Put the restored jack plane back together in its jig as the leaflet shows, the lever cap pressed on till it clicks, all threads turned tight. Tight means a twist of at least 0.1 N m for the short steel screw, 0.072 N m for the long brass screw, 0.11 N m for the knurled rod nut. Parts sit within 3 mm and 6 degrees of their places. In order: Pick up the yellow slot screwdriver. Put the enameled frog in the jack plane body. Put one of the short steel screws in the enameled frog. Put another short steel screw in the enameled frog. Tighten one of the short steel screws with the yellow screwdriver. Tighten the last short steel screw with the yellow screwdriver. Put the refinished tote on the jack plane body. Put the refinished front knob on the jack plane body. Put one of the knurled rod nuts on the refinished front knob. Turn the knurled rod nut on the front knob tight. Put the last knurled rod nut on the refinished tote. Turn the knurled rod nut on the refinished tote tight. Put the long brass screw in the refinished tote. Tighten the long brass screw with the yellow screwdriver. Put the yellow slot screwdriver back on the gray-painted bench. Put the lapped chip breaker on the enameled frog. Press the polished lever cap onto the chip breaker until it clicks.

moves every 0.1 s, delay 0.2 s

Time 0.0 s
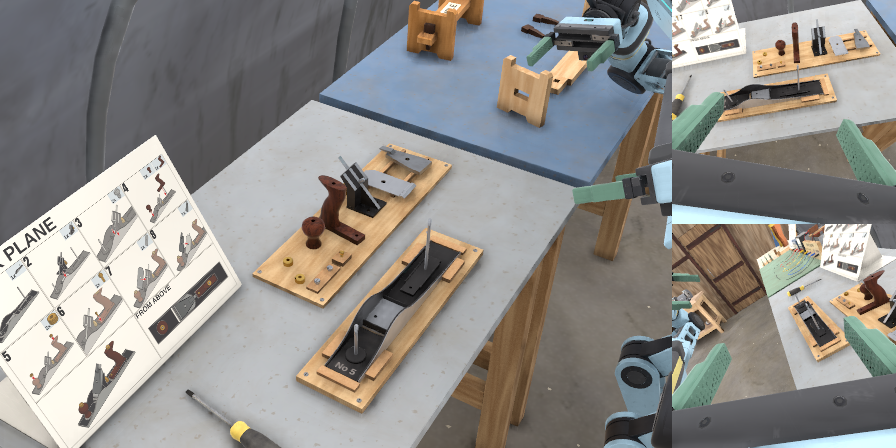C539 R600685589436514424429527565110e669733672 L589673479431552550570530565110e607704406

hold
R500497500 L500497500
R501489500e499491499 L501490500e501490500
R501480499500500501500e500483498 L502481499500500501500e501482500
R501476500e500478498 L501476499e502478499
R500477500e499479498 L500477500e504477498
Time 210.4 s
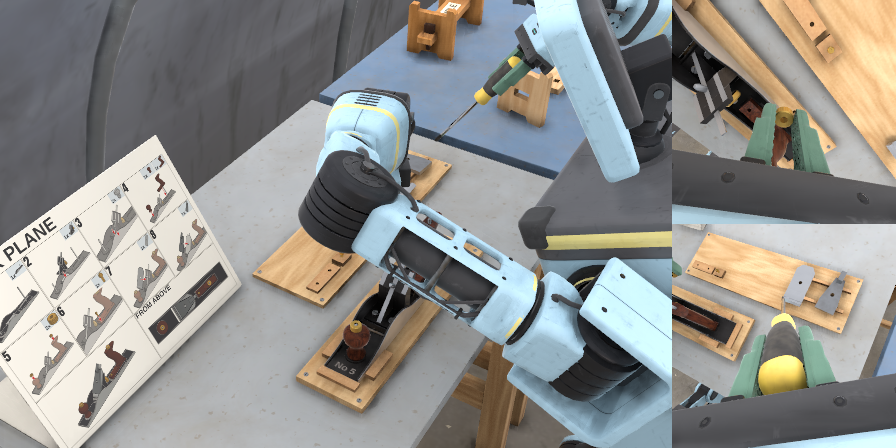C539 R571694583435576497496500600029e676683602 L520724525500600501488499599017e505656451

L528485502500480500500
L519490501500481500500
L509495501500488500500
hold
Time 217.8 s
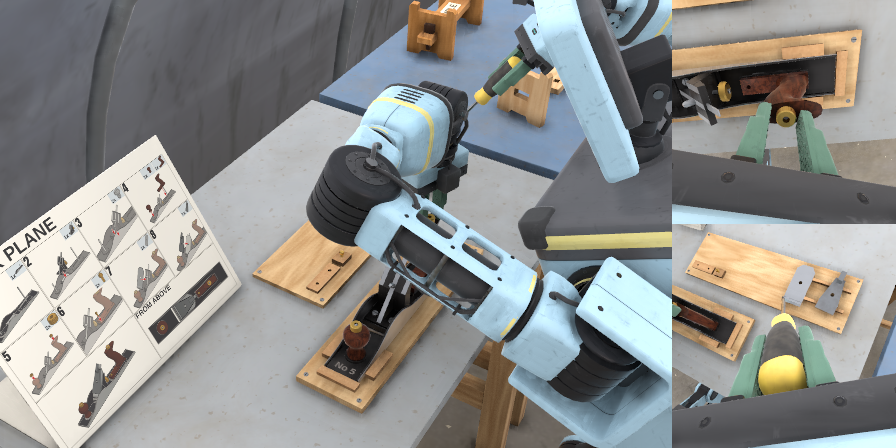C539 R571694583435576497496500600029e676683602 L538724526500600501570499572026e506658456

L500500499500442500500
L500499500500442500500
L500500500499446499500
L500500500500466499500
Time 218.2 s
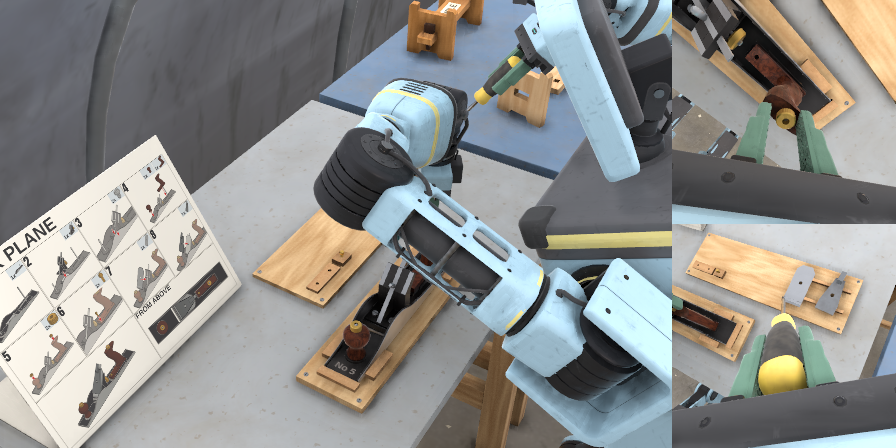C539 R571694583435576497496500600029e676682602 L538724526500600502488498599026e509652456

L499500500500488500500
hold
hold
L501500500500500500484
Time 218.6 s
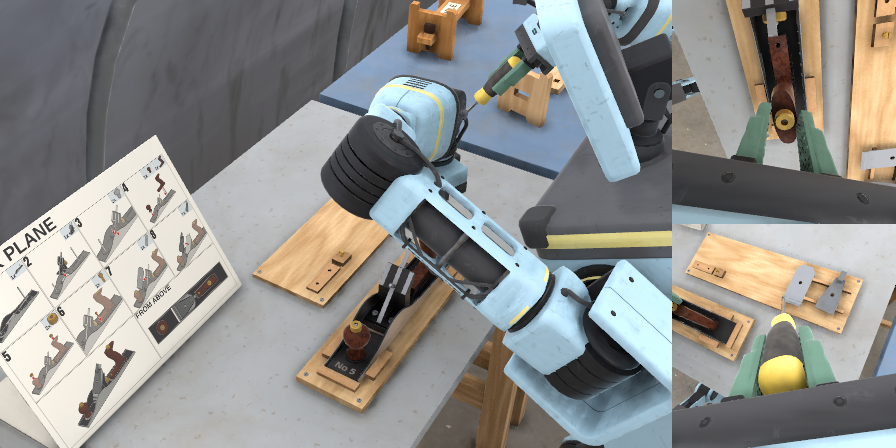C539 R571694583435576497496500600029e676682602 L538724526501600502440499580026e511648456

hold
hold
hold
L500501500500504500500
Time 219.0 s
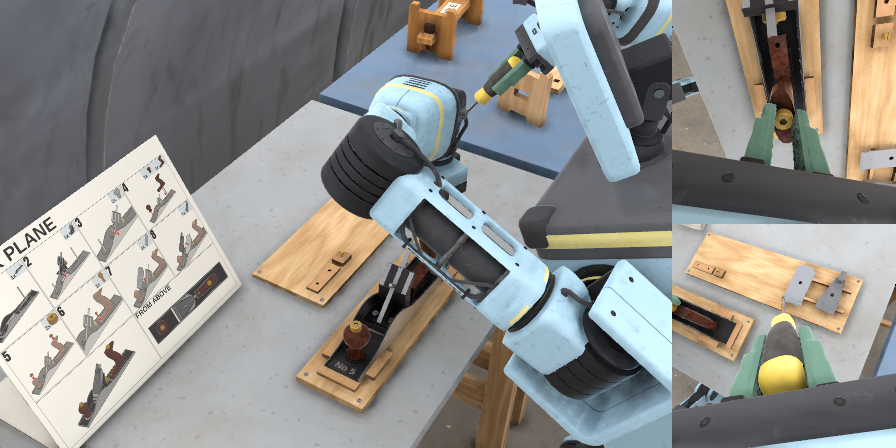C539 R571694583435576497496500600029e676682602 L538724526501600502440499580017e511648456

L500500500500525500500
L500500500500547500500e494511500
L500500500500557500500
L501500499501559500500
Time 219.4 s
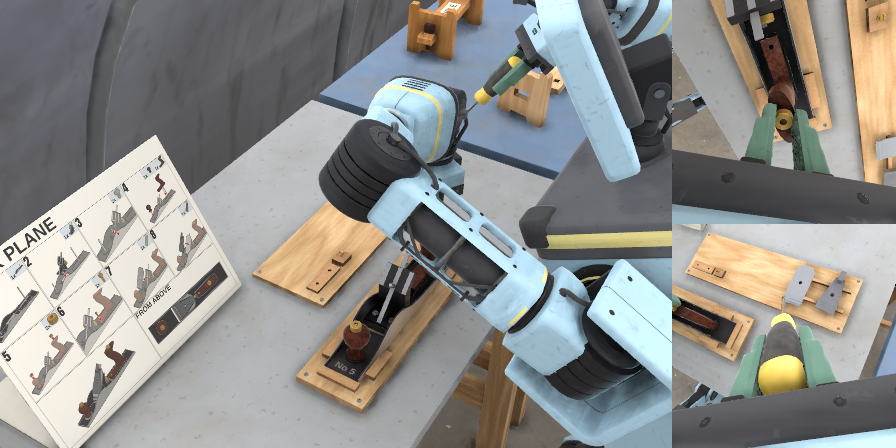C539 R571694583435576497496500600029e676682602 L538724526501600502462499592017e510650456

L501500499501558500500
L500500499500558500500
L500500499500558500500e495512501
L500500499500558500500
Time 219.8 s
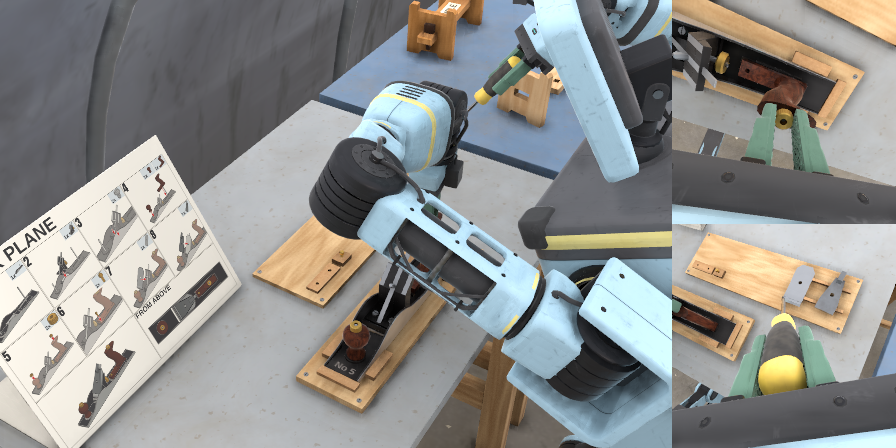C539 R571694584435576497496500600029e676683602 L538724526501600502548498588017e507656456

L500500498500559500500
L499500499500559500500
L499500499501558500500e497509500
L498500499501555501500
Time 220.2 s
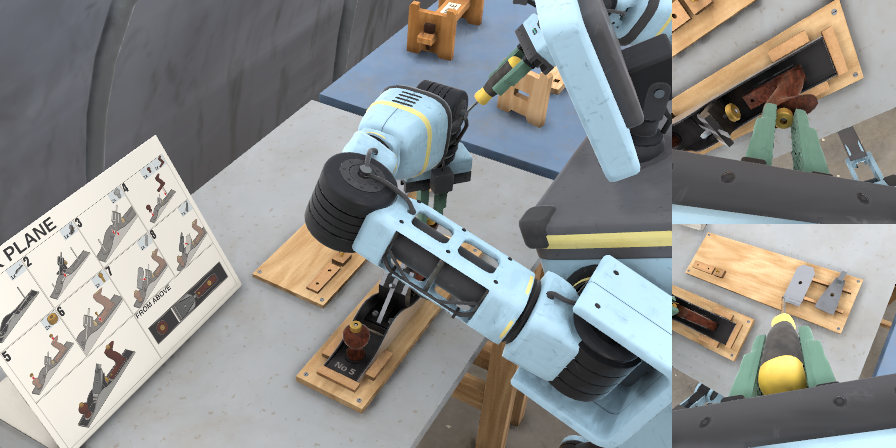C539 R571694584435576497496500600029e676682602 L538724526501600502598499517016e505662456

L498500499500542501500
L498500499500528500500
L498500499500521500500
L498500499500519501500
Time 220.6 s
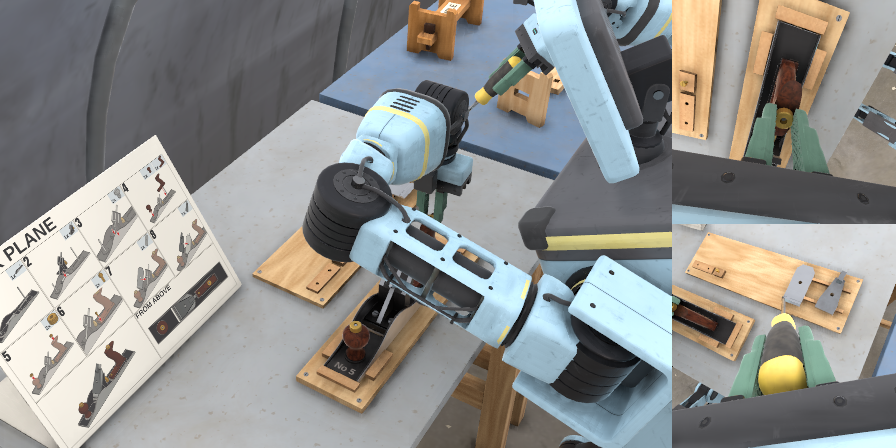C539 R571694584435576497496500600029e676683602 L539724526501600502586500449016e503666457

L498500499500519501500
L498500500500519501500
L498500500500519501500
L498500500500519500500
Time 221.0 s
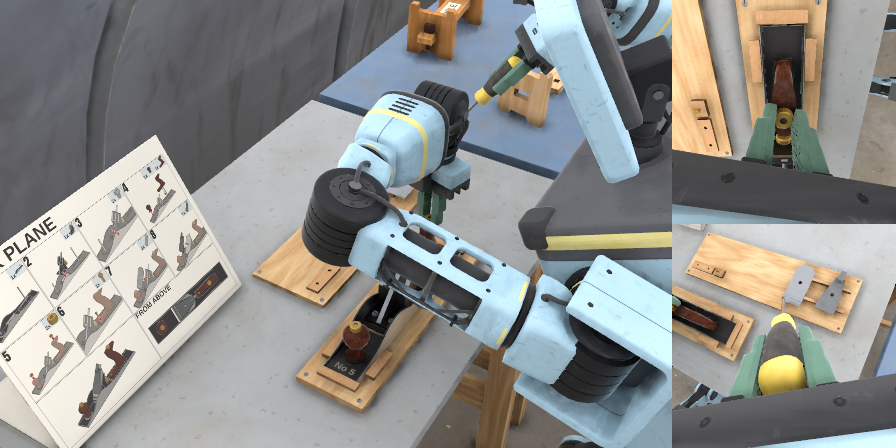C539 R571694584435576497496500600029e676683602 L538724526501600502567501425016e503668457

L498500500500518500500
L498500500500518501500
L498500500500519501500e500498499
L498500500501521500500
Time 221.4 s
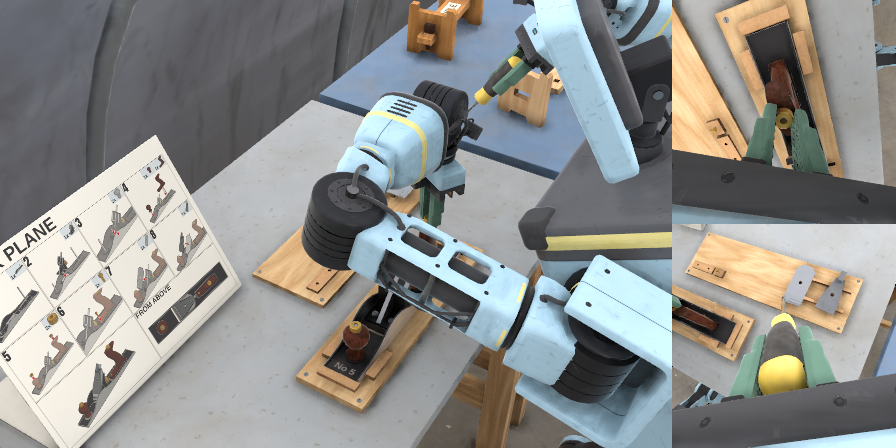C539 R571694583435576497496500600029e676683602 L538724526501600501543501409016e503670457

L498500500501534500500
L498500500501549501500
L498500500501556501500
L498499501501557501500
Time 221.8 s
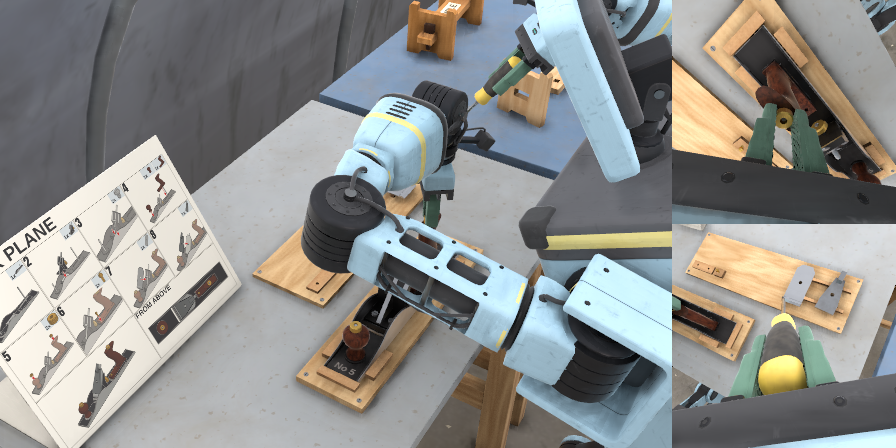C539 R571694583435576497496500600029e676683602 L538724526501600501498502400016e502671457

L498499501501558501500e500503501
L499499501501558501500
L499499502501558501500
L499499502501555501510
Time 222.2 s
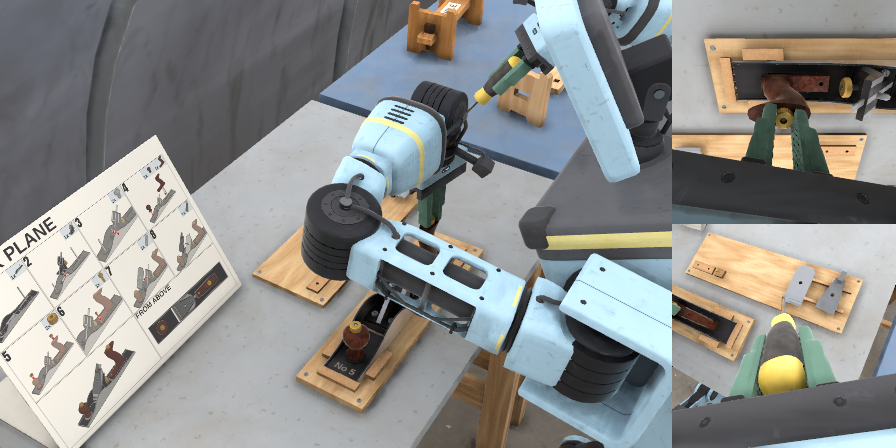C539 R571694583435576497496500600029e676683602 L538724525501600501422502438016e502674457

L499499502501536500500
L500499502501514500500
hold
L500500500500497500500
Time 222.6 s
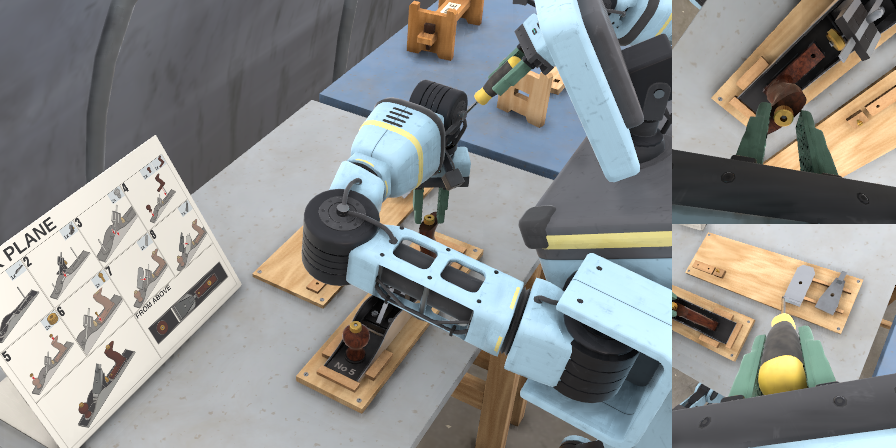C539 R571694583435576497496500600029e676682602 L538724526501600501400501498026e502677458

L500500500500477500500
L500500500500454500500e501493500
L500500499499444500500
L500500499499442499500
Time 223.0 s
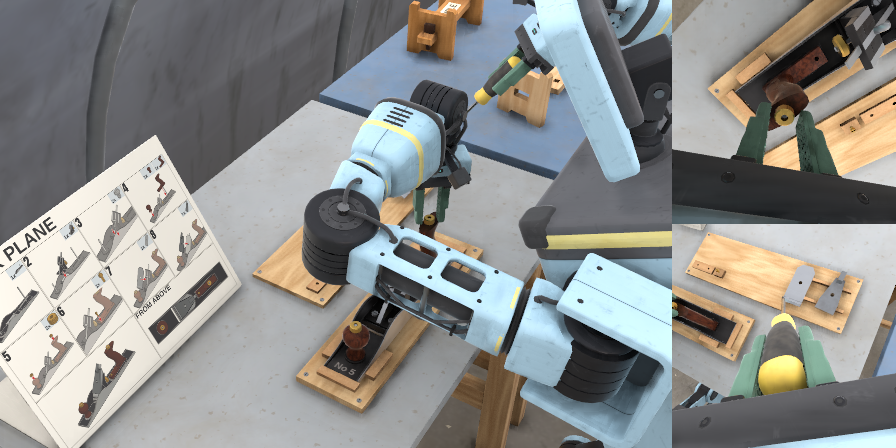C539 R571694583435576497496500600029e676682602 L538724526501600502403501475026e502677458

L500500500500442499500e501490498
L499500500500441500500
L500500500500441500500
L501501500500442499500
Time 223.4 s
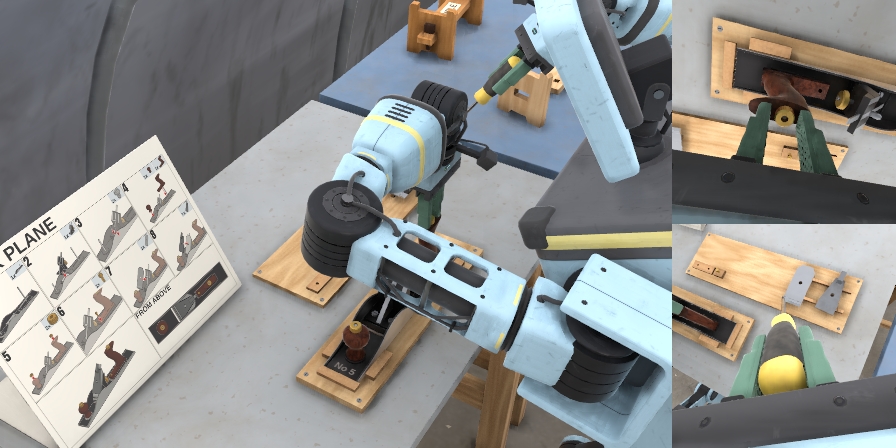C539 R571694583435576497496500600029e676683602 L538724526501600502458502409026e502673457

L500500500500442499500
L500500500499441500500e501490499
L500499500499441500500
L500499500500442500500
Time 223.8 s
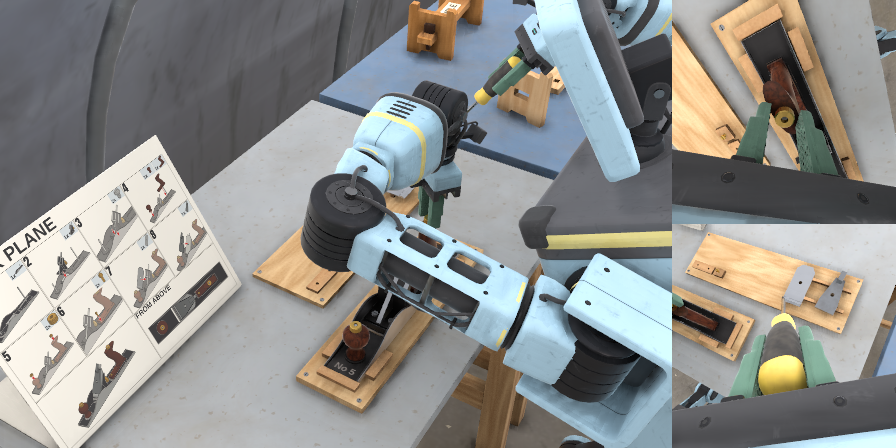C539 R571694583435576497496500600029e676682602 L538724526501600502544501410026e502670457

L500501499500442499500e502489497
L500500499500442500500
L500500500499441500500
L500499500500443500500
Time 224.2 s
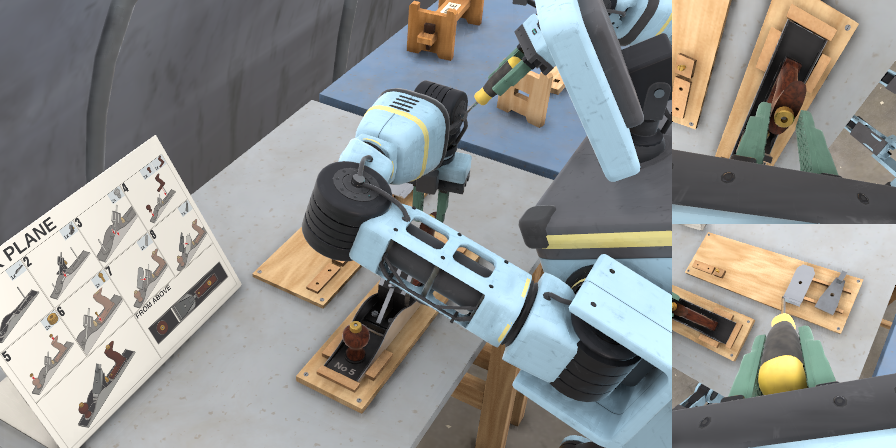C539 R571694583435576497496500600029e676682602 L538724526501600502597500478026e504665456

L500500500500457500500
L500500500500471500500
L500500500500479500500
L500500500500481500500
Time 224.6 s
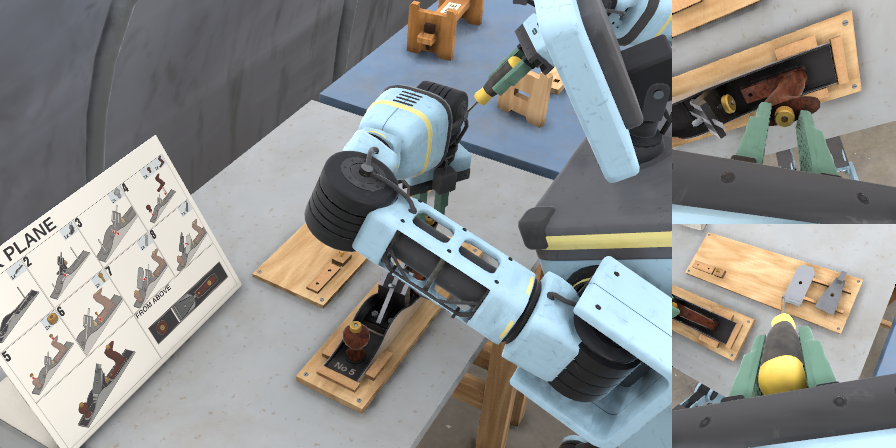C539 R571694583435576497496500600029e676683602 L538724526500600502587499549026e505661456

L500500500500481500500e503493500
L500500500500479500500
L500500500500466499500
L500500499499451499500
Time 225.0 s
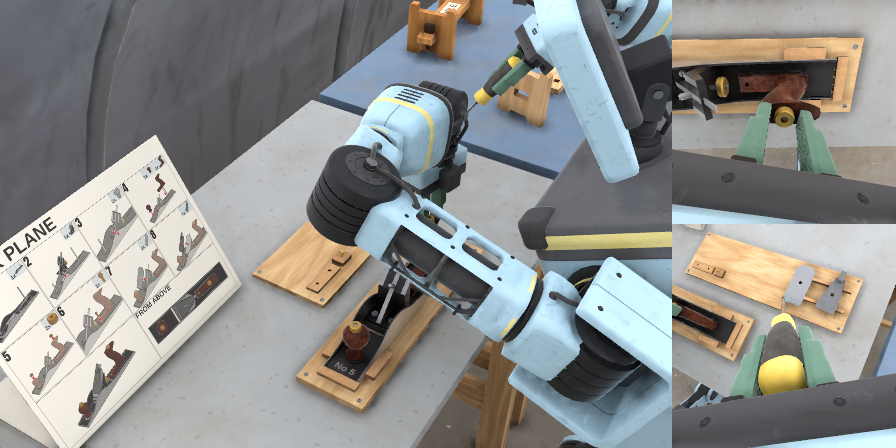C539 R571694583435576497496500600029e676683602 L538724526500600502568499573026e506659456

L499500500499443500500
L500500500499442500500e509482500
L500500500500441500500
L500500500500444500500
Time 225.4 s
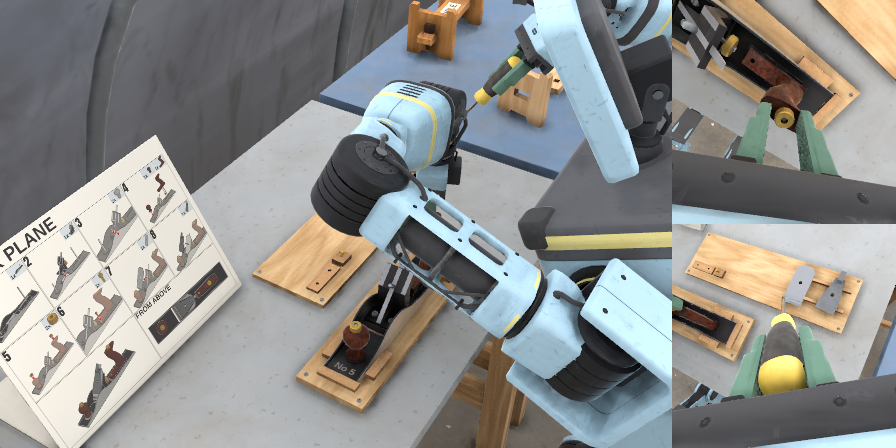C539 R571694583435576497496500600029e676683602 L538724526501600501502499600026e508655456

L500500499500464500500
L500500499499487500500
L500500500
hold
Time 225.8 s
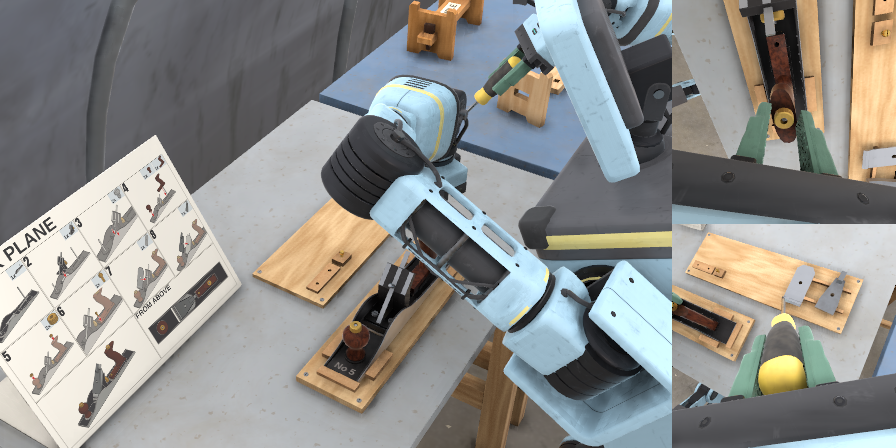C539 R571694583435576497496500600029e676683602 L538724526501600502440499580026e511648456

L500500500500501500484
hold
hold
hold
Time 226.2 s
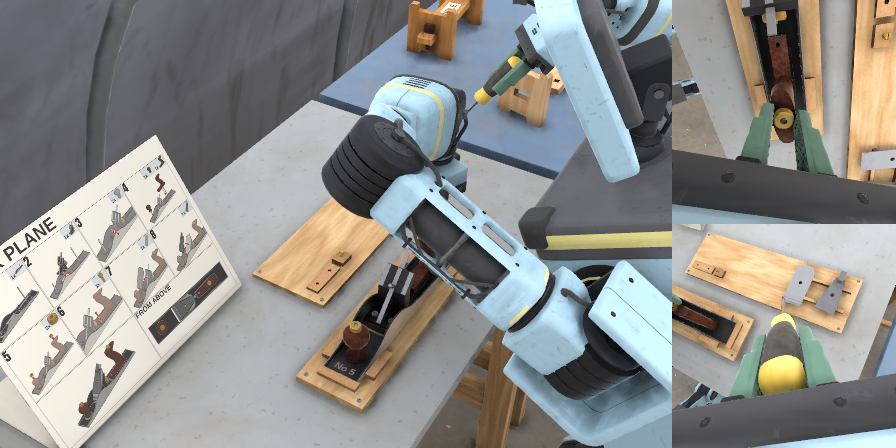C539 R571694583435576497496500600029e676683602 L538724526501600501440499580017e511648456

L500500500501502500500
L500500500501522500500
L501500500500545500504
L501500500500556500500
L501500500501558500500
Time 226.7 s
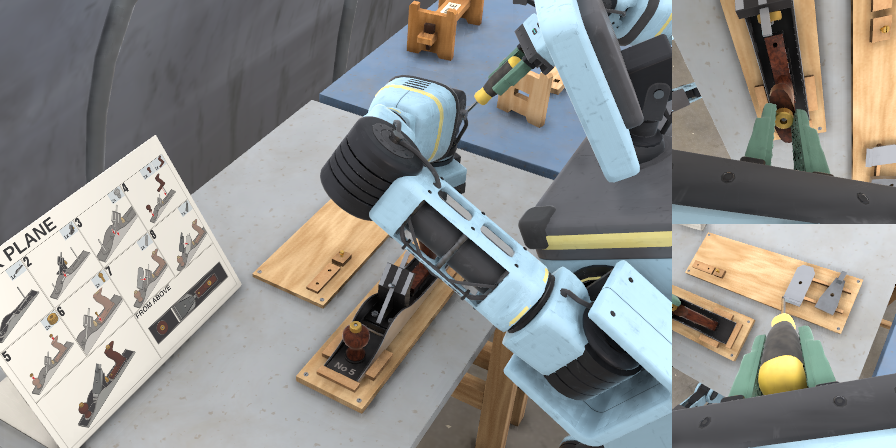C539 R571694583435576497496500600029e676683602 L538724526501600502452499587017e510650456

L501500500501559500500
L501499500500559500500e495512501
L501499499500559500500
L500499499500558500500
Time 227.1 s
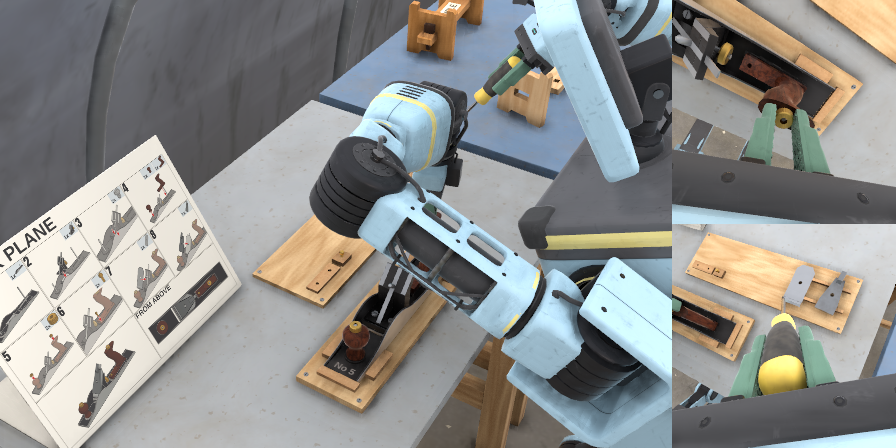C539 R571694584435576497496500600029e676683602 L538724526500600502536498593017e507657456

L500499499500558500500
L500499499500558500500e496509499
L499499499501559500500
L499499499500557500500
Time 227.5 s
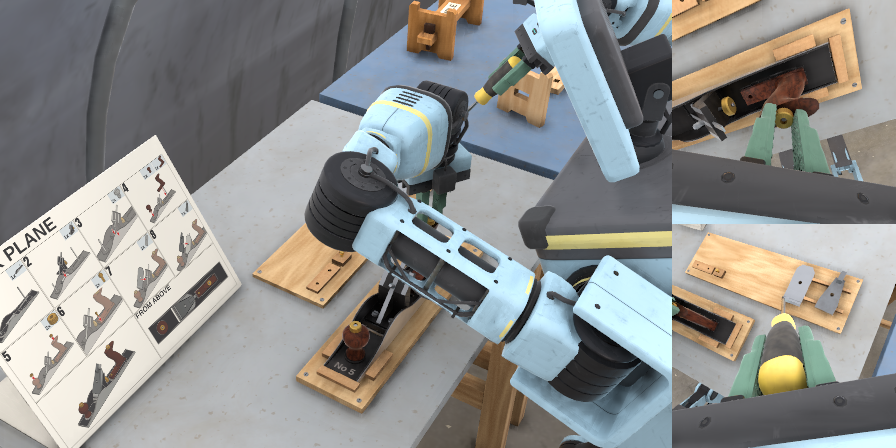C539 R571694584435576497496500600029e676683602 L538724526500600501595499531017e505663457

L499499499500544500500
L499499499500528500500
L498499500500521500500
L498499500500519501500
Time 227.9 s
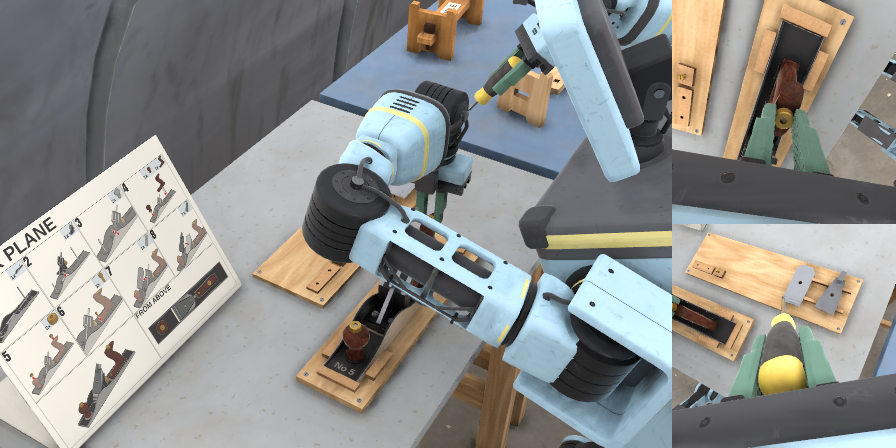C539 R571694584435576497496500600029e676683602 L538724526501600502588500453017e503667457

L499499499500519501500
L499499499500519500500
L499499499500519500500
L499499500500518500500e499500500
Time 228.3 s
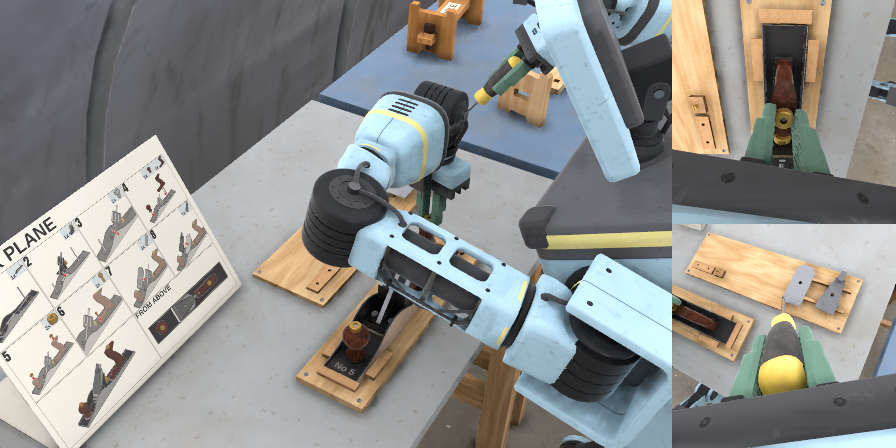C539 R571694584435576497496500600029e676683602 L538724526501600502570501428017e503669457

L499499500500518500500
L499499500500519501500
L499499500500519501500
L499499500500520500500
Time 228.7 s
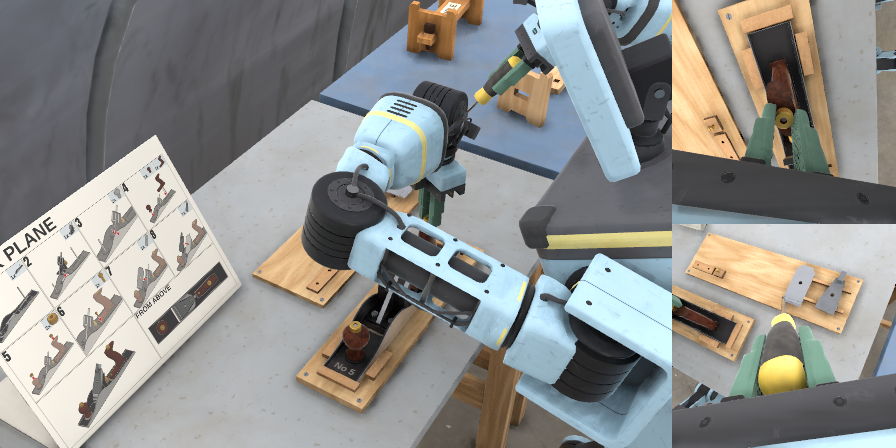C539 R571694583435576497496500600029e676682602 L538724526501600501546501411017e503670457

L499499500501532500500
L499499500501547500500e499504500
L499499501501556501500
L499499501501559501500
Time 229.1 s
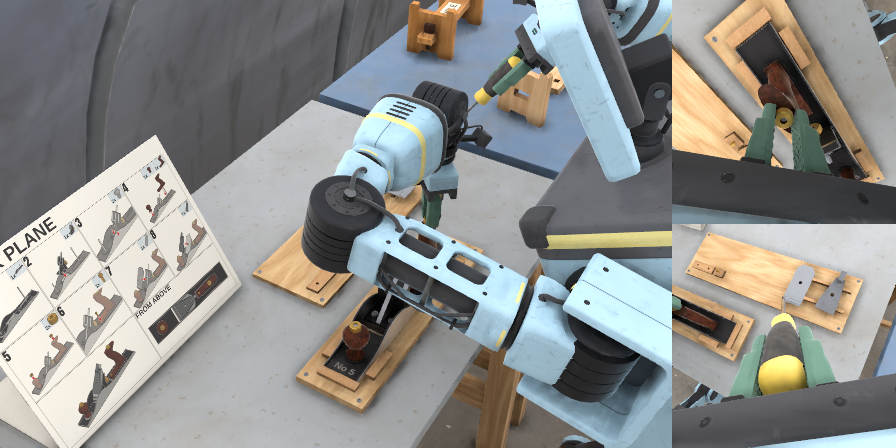C539 R571694583435576497496500600029e676682602 L538724526501600501511501401017e502672457

L499499501501559501500
L499499501501558501500e500503501
L499499502501559501500
L499499502501557500510
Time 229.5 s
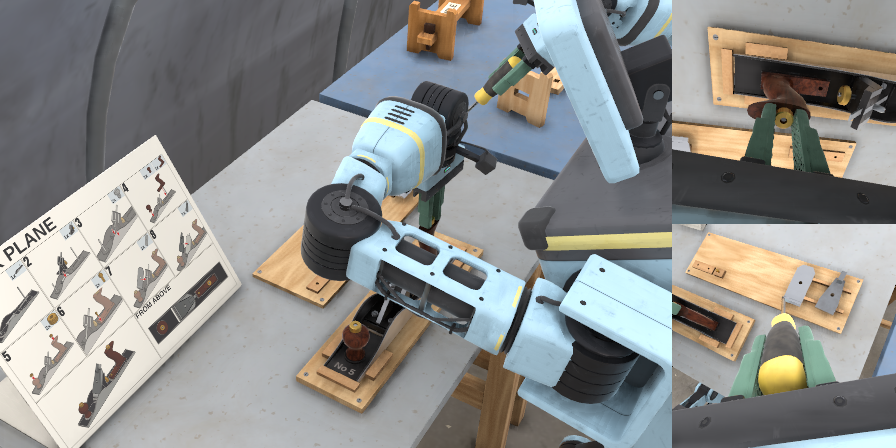C539 R571694583435576497496500600029e676683602 L538724525501600501431502428017e502675457

L500499502500539500509
L500499501500515501500
hold
L500500499500498500500
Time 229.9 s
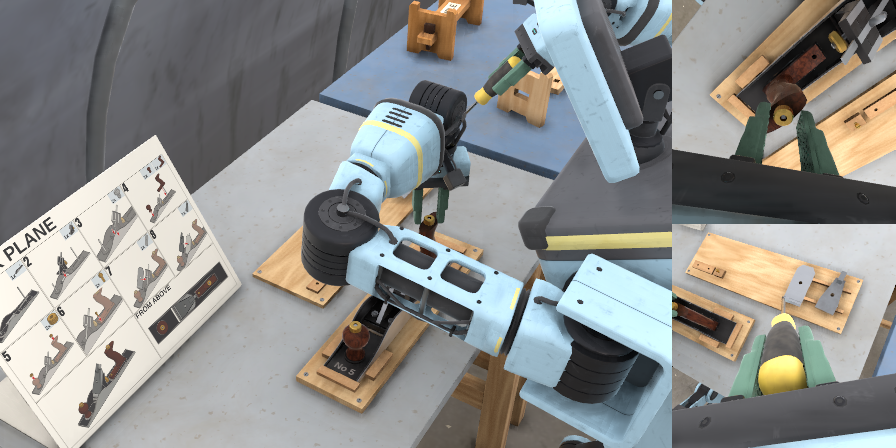C539 R571694583435576497496500600029e676683602 L538724526501600501400501496026e502677458

L500500500500479500500
L500500500500456500500
L501500500500445499500e501492499
L500500500500442499500
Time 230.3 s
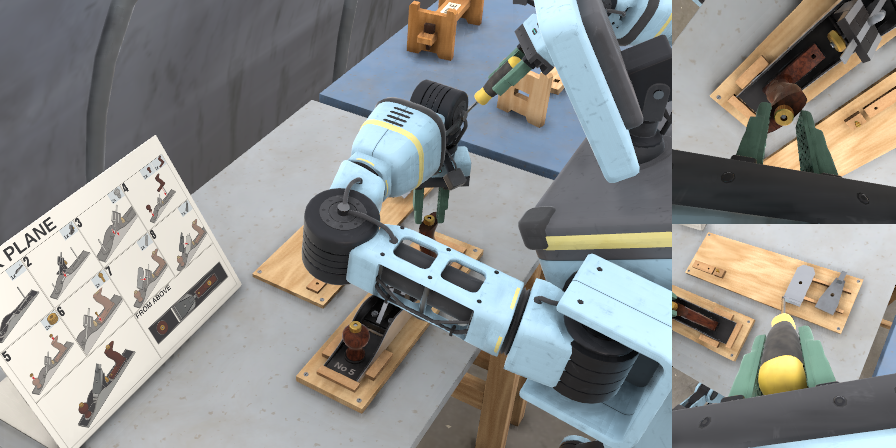C539 R571694583435576497496500600029e676683602 L538724526500600501401501486026e502677458

L500500500500441499500
L500501499499441499500
L500500499499441500500
L500500500500441500500e502490500
